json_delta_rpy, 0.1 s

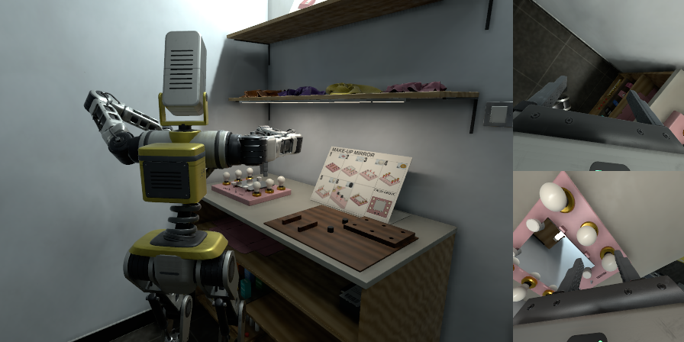R 571 -194 141, -1 0 -100, -93 -37 1, 57. L 392 286 169, 12 32 -94, 94 -34 0, 110. Base. Camera -902 -377 493, 96 14 -22, 15 -99 -1

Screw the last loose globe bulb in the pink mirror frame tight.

{"right": {"position": {"x": 6.4, "y": -5.3, "z": 1.2}, "rotation": {"roll": 0.1, "pitch": -0.4, "yaw": 9.0}}}
